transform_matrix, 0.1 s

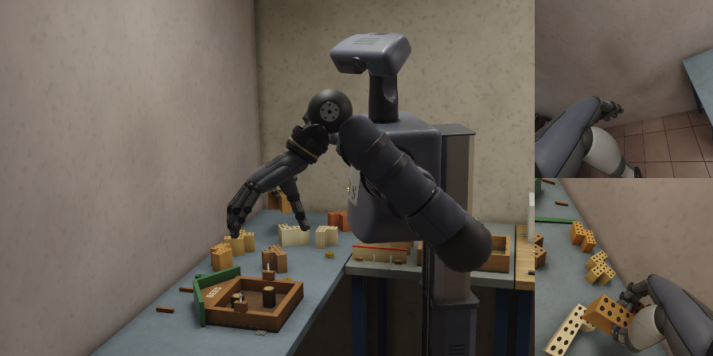R 247 -657 170, 0 -2 -100, 99 11 0, 25, tips 16 26 124, 24 66 125, 7 67 125, -10 43 56, -22 42 51. L 354 495 427, 0 0 -100, -100 0 0, 96, tips 15 12 123, 21 -106 124, 4 -106 125, -13 -107 122, -28 -104 102. Base. Camera 410 1639 797, -5 -97 -24, -100 6 -4
right matrix: -0.105 0.994 0.003 0.247 0.994 0.105 -0.017 -0.657 -0.017 0.001 -1.000 0.170; gripper: 0.025; thumb: 0.016 0.026 0.124; index: 0.024 0.066 0.125; middle: 0.007 0.067 0.125; ring: -0.010 0.043 0.056; little: -0.022 0.042 0.051
left matrix: -0.001 -1.000 0.000 0.354 -1.000 0.001 0.000 0.495 0.000 0.000 -1.000 0.427; gripper: 0.096; thumb: 0.015 0.012 0.123; index: 0.021 -0.106 0.124; middle: 0.004 -0.106 0.125; ring: -0.013 -0.107 0.122; little: -0.028 -0.104 0.102
base: 0.000 0.000 0.000

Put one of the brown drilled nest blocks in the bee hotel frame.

right matrix: -0.355 0.935 -0.002 0.259 0.935 0.355 -0.010 -0.619 -0.009 -0.005 -1.000 0.170; gripper: 0.010; thumb: 0.017 0.049 0.117; index: 0.023 0.055 0.122; middle: 0.006 0.054 0.121; ring: -0.011 0.044 0.055; little: -0.021 0.041 0.052
